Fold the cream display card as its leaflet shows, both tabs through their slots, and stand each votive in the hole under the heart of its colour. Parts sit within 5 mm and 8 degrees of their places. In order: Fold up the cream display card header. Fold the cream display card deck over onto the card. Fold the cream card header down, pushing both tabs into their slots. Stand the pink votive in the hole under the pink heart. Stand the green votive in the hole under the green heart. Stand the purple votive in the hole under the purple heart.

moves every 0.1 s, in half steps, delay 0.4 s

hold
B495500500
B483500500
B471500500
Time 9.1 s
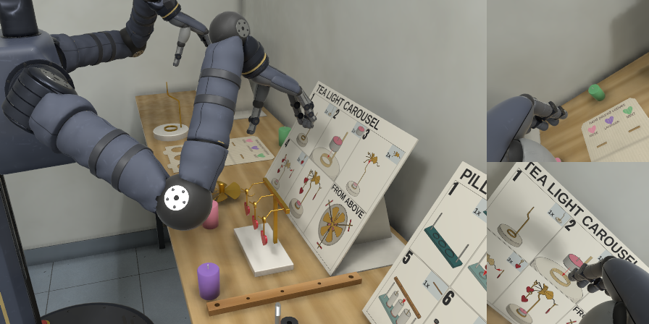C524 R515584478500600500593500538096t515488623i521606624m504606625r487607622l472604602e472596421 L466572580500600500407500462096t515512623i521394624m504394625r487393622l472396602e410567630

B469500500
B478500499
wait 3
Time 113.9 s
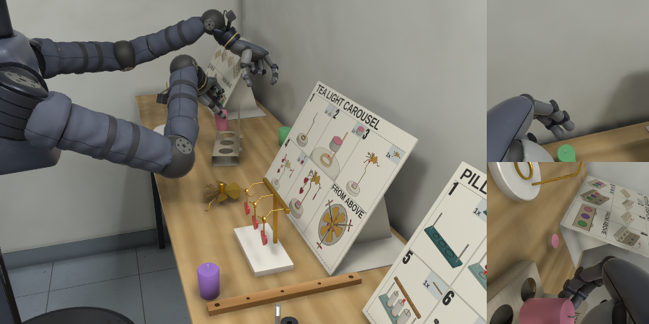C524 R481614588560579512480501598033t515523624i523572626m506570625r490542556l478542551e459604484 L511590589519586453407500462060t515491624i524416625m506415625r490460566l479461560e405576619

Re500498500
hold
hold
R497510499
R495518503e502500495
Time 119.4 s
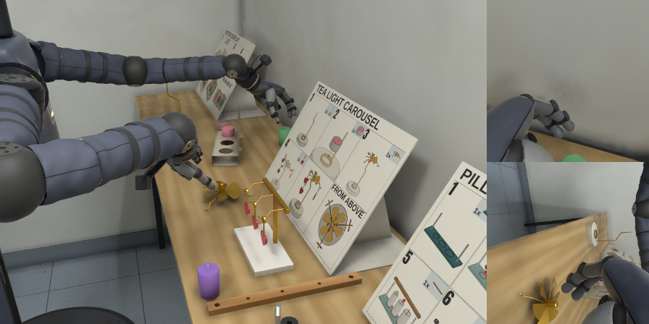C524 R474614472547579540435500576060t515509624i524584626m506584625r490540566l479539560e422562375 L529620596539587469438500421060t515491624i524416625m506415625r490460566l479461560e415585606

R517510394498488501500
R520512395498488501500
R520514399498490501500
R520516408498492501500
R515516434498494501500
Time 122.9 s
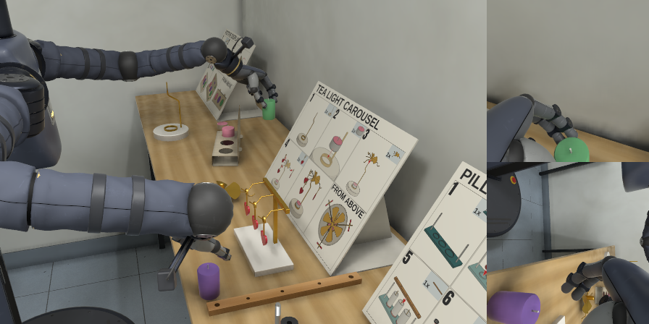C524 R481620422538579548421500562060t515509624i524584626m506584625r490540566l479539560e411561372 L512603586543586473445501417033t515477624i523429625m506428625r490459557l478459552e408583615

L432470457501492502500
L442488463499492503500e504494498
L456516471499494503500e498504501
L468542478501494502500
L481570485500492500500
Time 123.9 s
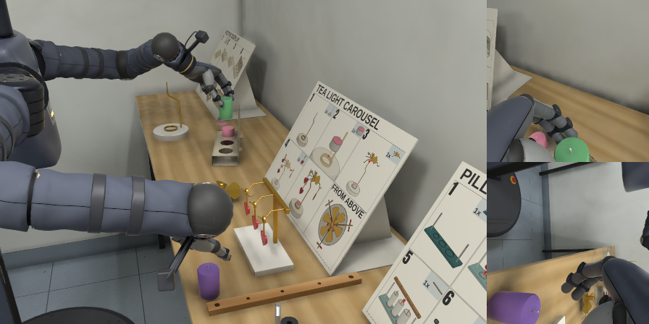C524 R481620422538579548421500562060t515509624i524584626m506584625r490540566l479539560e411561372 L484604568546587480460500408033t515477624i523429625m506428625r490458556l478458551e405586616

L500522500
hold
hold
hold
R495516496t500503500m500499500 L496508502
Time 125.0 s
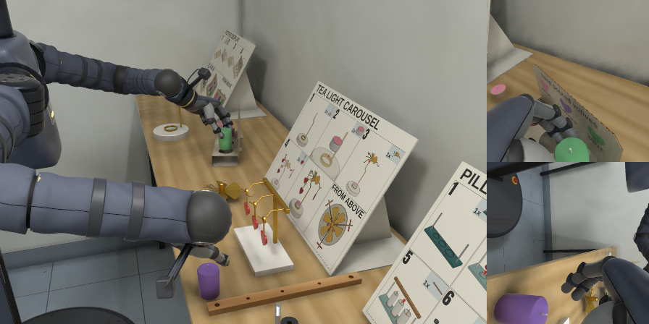C524 R481624421538579548422500562056t515512624i524584626m506583625r490540566l479539560e411561372 L483622568547587482464500407033t515477624i523429625m506428625r490458556l478458551e402594615

Rt500499500i500498500m500499500 L500524500
R498500501t500504499i500499499m500499499r500500499l501500499 L498518501t500487497i500506499m500506499r500499500
Rt501511497i499497498m500497498r500500497l501500497 L498514501t500490498i500505499m500505499
Rt501514497i499494499m500494498 Lt500497500i500502500m500502500
Rr500500497l501500497 L500498500t500501500i499499500m500499500r500501500
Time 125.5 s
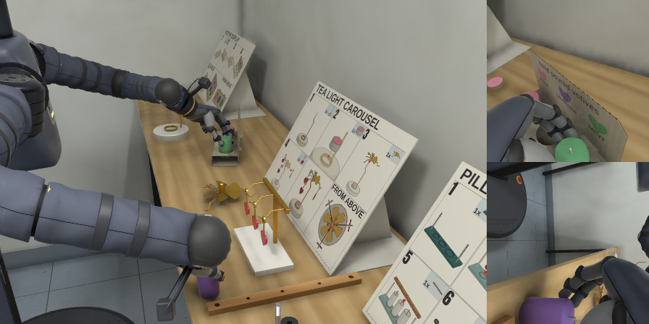C524 R480632421538579548422500562035t515521625i524572626m506571626r490540566l478539560e413562372 L483629568547587482464500407033t515477624i523429625m506428625r490458556l478458551e400598614

Ri499492499m500493499r500500497l501500498 Lt500502500i499498500m500498500
Rt500512498r500500497l500500498 Lt500503500i500496500m500497500
Rr500500497l500500498 L500498500t501504500i500496500m500496500
Rm500494498r500500497l500500498 Lm500497500
Lt500503500i500498500r500501502l500501503
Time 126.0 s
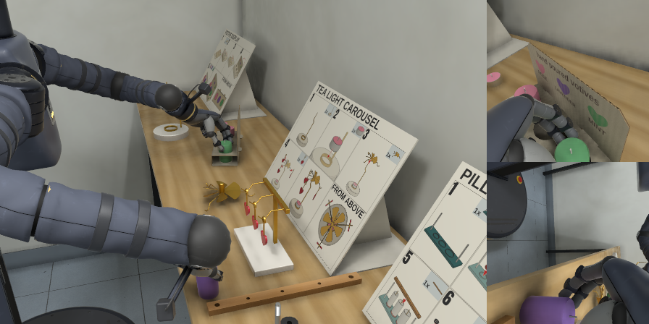C524 R480632421538579548421500562034t516524624i523573625m506572625r490540563l479539556e413562372 L483631568547587482464500407036t515479624i524428626m506427626r490458556l478458551e400599614

R500496500r500501497l500501498 L500496500r500501506e502492504
R500480500 L500480500r500500505l501502506e506484503
R500462500 L500464500r500500503l500501503
R500456500r499501499l500501499 L498456501r500500502l500500503
R498458501 L497456504r500500502l500500502
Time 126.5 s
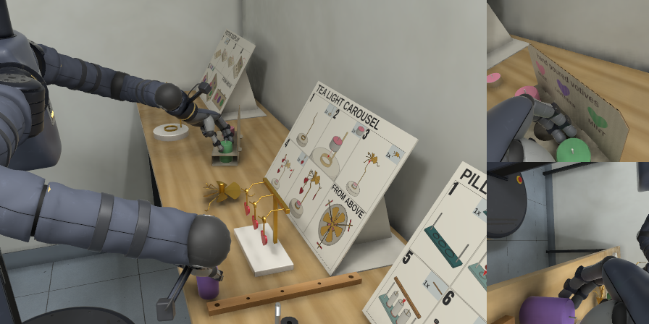C524 R480632421538579548421500562033t515523624i523572625m506571625r491540559l479540554e413562372 L483631568547587482464500407044t516483624i523424626m506423626r490459556l478458551e400599614

R496470513 L493464517500506500500r500500502
R492482529r500502499l500501499 L488468533500514500500r500500502
R485482558500502500500 L481462555498526501500r500500502l501500501e438466559
R479476585500504500500 L475456569498534501500r500500502e418458568
R479472599502506499500 L471454574500538500500e405454565
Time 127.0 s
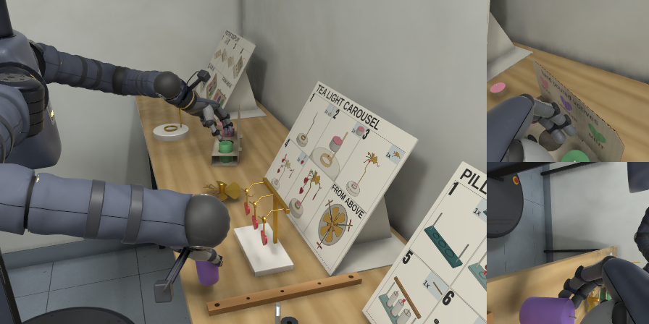C524 R480622421538579548422500562033t515523624i523572625m506571625r490542557l478541552e410561371 L483621569547587482463500407045t515484624i524423626m506423626r490459563l478460558e401593617

R481472602502506499500 L474456570500538500500l500501501
R482474604500506500500 L475456569500538500500
R486474607500508500500 L476458571500538500500
R489474608502508499500 L474464572499536498500
R489476608503508501500 L474472568499530498500
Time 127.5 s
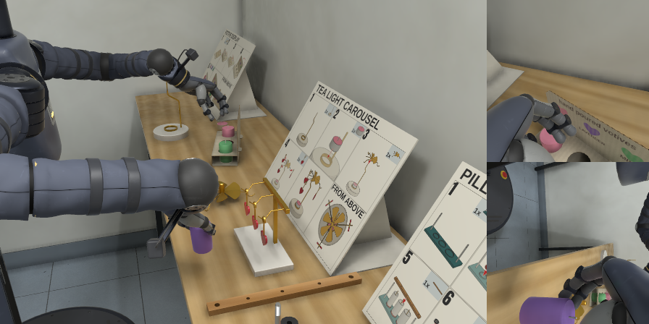C524 R476616442540579547424500565033t515523624i523572625m506571625r490543556l478542551e410561371 L476610585539587470439500421045t515484624i524423626m506423626r490459565l479460559e379583632

R490478607503508501500 L481488550500522500500
R495478607502508499500 L491502530500514500500
R497478607500508500500 L496506513
R498478609500508500500e595510552
R499480611502508499500e598504562
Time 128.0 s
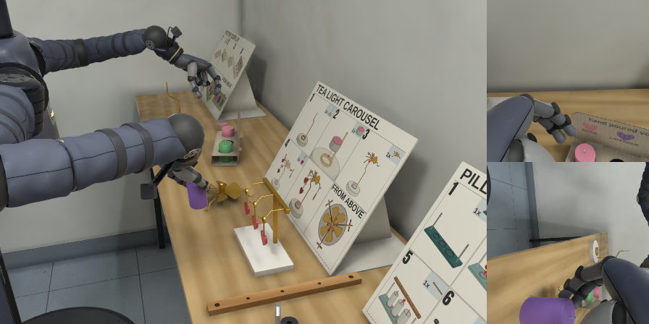C524 R472610468543579544428500570033t515523624i523572625m506571625r490543556l478542551e420562374 L470600602529587459418500443045t515484624i524423626m506423626r490459566l478461560e362576638

R501482610502508499500e595500574
R503484609502508499500
R506486610500508500500
R507488609500508500500
R508490611501508497500
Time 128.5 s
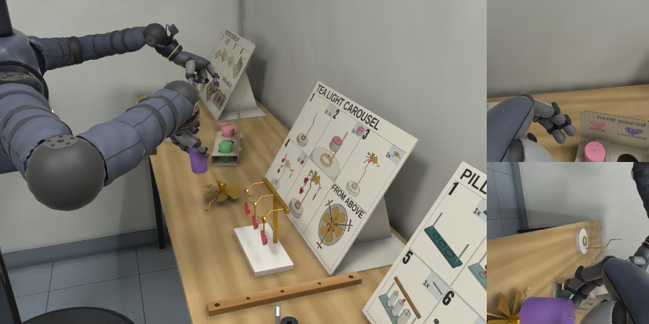C524 R471604498546579541434500575033t515523624i523572625m506571625r490543556l478542551e444565387 L468601606526587457414500448045t515484624i524423626m506423626r490459566l478461560e359575638

R511492612501510497500e558488607
R513494611502510499500e548488613 L500500500
R516498609500508500500
R518504608499508498500
R521510609501508497500
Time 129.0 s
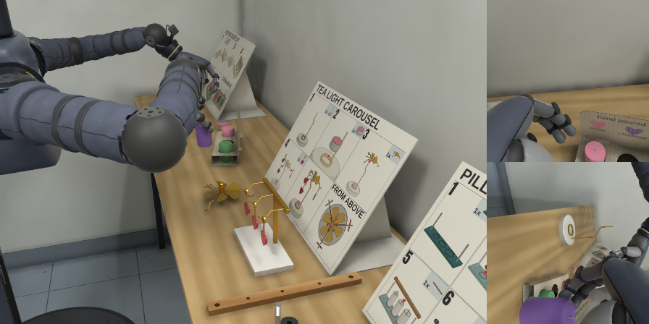C524 R473601531549579537440500580033t515523624i523572625m506571625r490543556l478542551e470563420 L468601606526587457415500448045t515484624i524423626m506423626r490459566l478461560e359575638

R520516607502508499500
R522528603502508499500
R524540598499506498500e495516595
R522556581499506498500e491522582
R519564558501506497500
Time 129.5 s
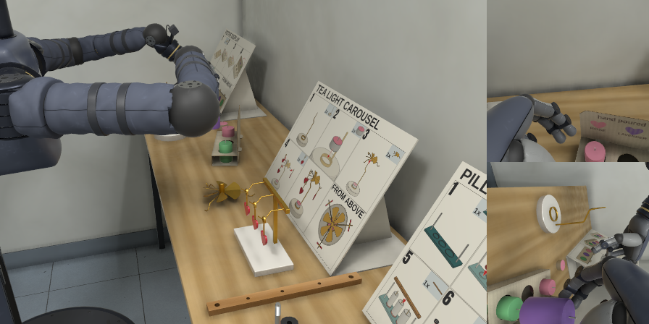C524 R477601558551579533446500584033t515523624i523572625m506571625r490543556l478542551e477563444 L468601606526587457415500448045t515484624i524423626m506423626r490459566l478461560e359575638

R512558532
R507546514502502499500
R505526504
hold
hold
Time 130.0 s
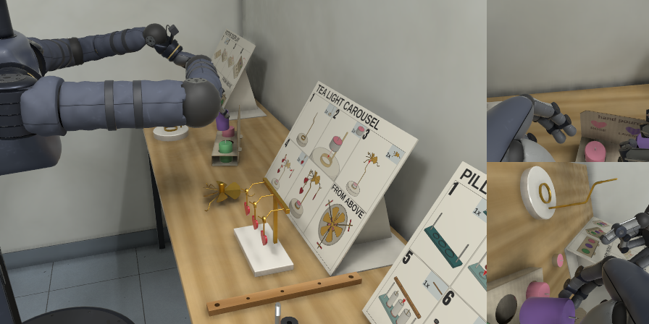C524 R482615583553579530451500587033t515523624i523572625m506571625r490543556l478542551e475571470 L468601606526587457415500448045t515484624i524423626m506423626r490459566l478461560e359575638

hold
R504510498
R506520499497500499500
R506522499
R504518500
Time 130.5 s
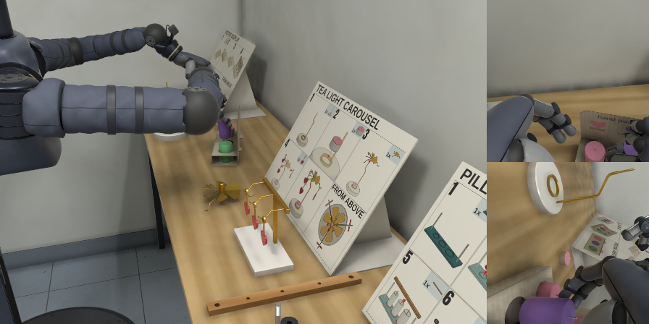C524 R483619584554579530452499587033t515523624i523572625m506571625r490543556l478542551e474573470 L468601606526587457415500448045t515484624i524423626m506423626r490459566l478461560e359575638

R502516499
R499516498
R499520498
R500524500
R500522500
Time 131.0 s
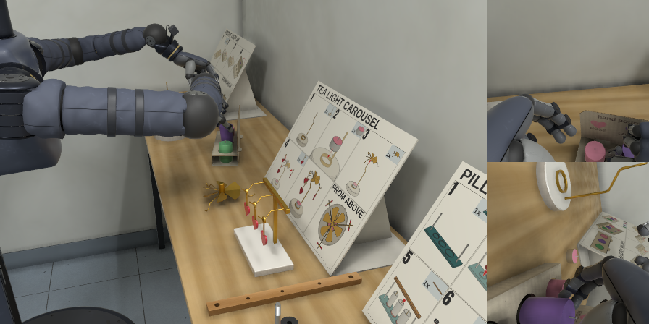C524 R484624584554579529452501587033t515523624i523572625m506571625r490543556l478542551e474575471 L468601606526587457415500448045t515484624i524423626m506423626r490459566l478461560e359575638

R500518500
R500516500
R500512500t499510498i500495499m500496499
Rt500503500i500498500m500499500
R499500498t501499500i500501500m500501500
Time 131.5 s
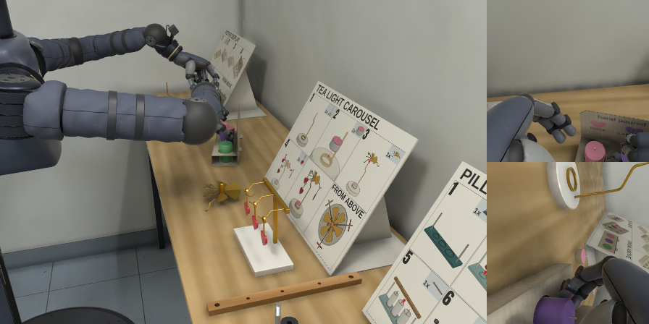C524 R484630584554579529452501588033t515523624i523572625m506571625r490543556l478542551e473579471 L468601606526587457415500448045t515484624i524423626m506423626r490459566l478461560e359575638

Rt501498500i500502500m500502500
Rt501497500i500504500m500503500
Rt500496500i500505500m500504500
R500498500i500503500
Ri500501500m500502500r500499502l500499501
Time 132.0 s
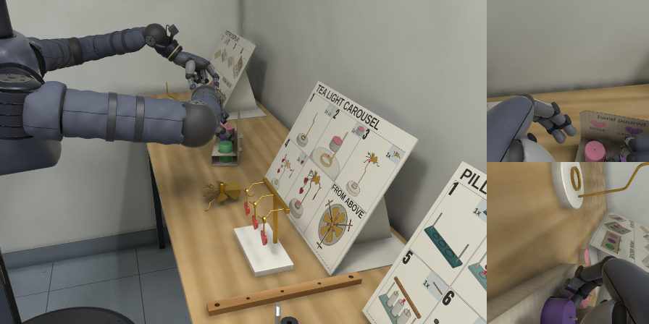C524 R484632584554579529452501588037t515521624i523573625m506572625r490543556l478542551e473580471 L468601606526587457415500448045t515484624i524423626m506423626r490459566l478461560e359575638

Rm500501500r500498506l500498503
R500488500t500499500m500501500r500498504l501498506
R500470500r500498506l501499504
R500454500r500499505l501498503
R497446499l501499503e506462499
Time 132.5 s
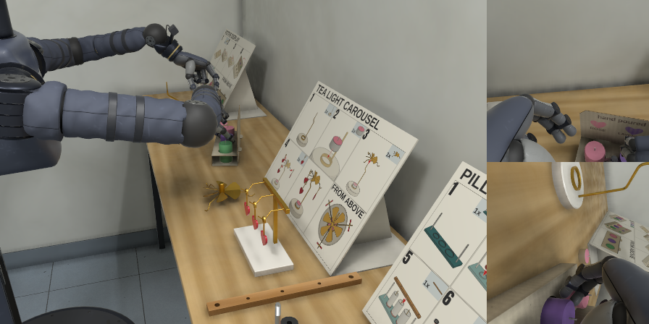C524 R484632584554579529452501587045t515517624i524577625m506576625r490543557l478542551e473580471 L468601606526587457415500448045t515484624i524423626m506423626r490459566l478461560e359575638

R495438498
R488430499r500500501l500500502
R473424500t500492500i500508500m500508500r500500501
R452422503t500483500i500517500m500517500l500500501
R447432503
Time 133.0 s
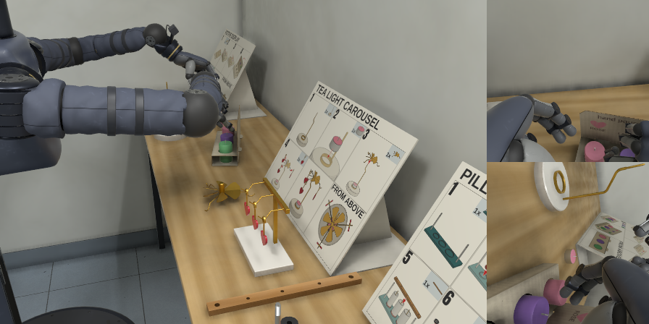C524 R484621584554579530452501588046t515516624i524577625m506577625r490540565l479539558e474575471 L468601606526587457415500448045t515484624i524423626m506423626r490459566l478461560e359575638

R458450502
R476472501
R491490500
hold
hold
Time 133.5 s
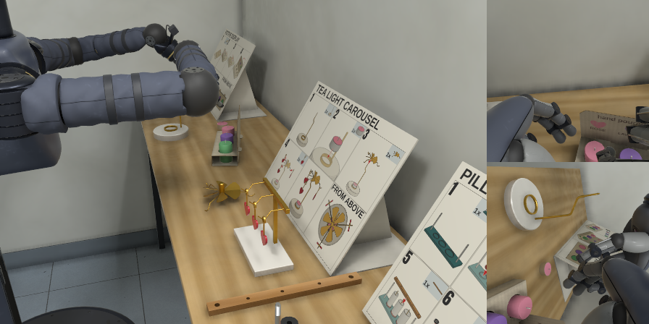C524 R474601584554579530452501587076t515501625i524593625m506593625r490540566l479539559e475564471 L468601606526587457415500448045t515484624i524423626m506423626r490459566l478461560e359575638

hold
hold
hold
hold
hold
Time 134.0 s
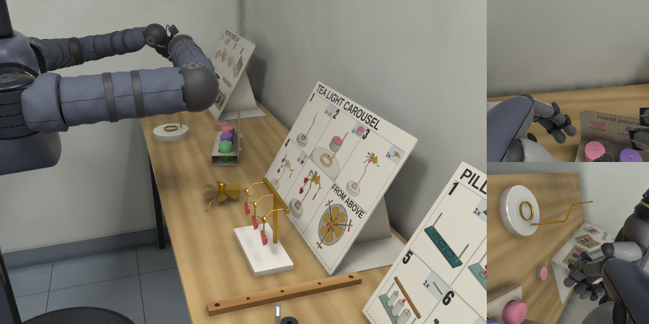C524 R472599584554579529452501587079t515499624i524594625m506594625r490540566l479539559e475562472 L468601606526587457415500448045t515484624i524423626m506423626r490459566l478461560e359575638

hold
hold
hold
hold
hold
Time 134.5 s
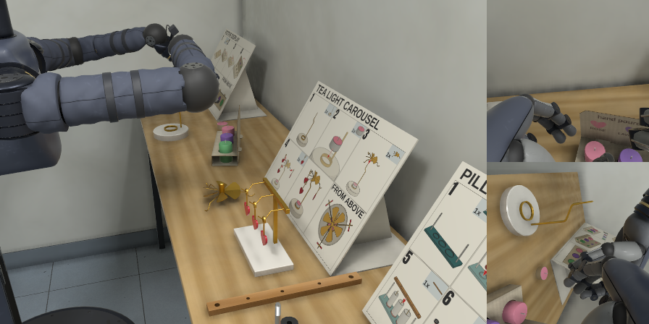C524 R472599584554579529452501587079t515499624i524594625m506594625r490540566l479539559e475562472 L468601606526587457415500448045t515484624i524423626m506423626r490459566l478461560e359575638

done
